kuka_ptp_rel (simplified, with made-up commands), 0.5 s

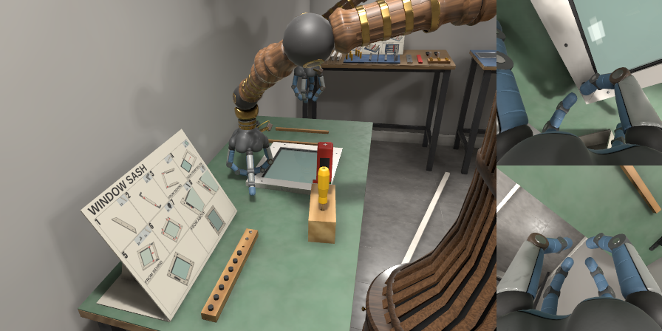R joints 71 95 -125 92 95 -55 28, 598 -595 105, 0 0 -100, 98 -20 0, 44, tips 0 -32 179, 32 0 179, 0 31 179, -31 0 179. L joints 15 81 -120 72 90 -59 74, 736 38 21, 0 0 -100, -96 -27 0, 16, tips 0 16 157, 146 0 157, 0 -20 163, -146 0 157. Torso joints 467. Base. Camera 442 1147 653, 23 -86 -46, -97 -23 -6

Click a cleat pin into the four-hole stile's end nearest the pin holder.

R: GRIP(43.6)
L: PTP_REL {A1 0.26, A2 0.53, A3 0.41, A4 0.55, A5 0.13, A6 -0.53, A7 0.07}
L: GRIP(25.7)
L: SET_thumb({thumb_x 0.0, thumb_y 4.6, thumb_z 5.3})
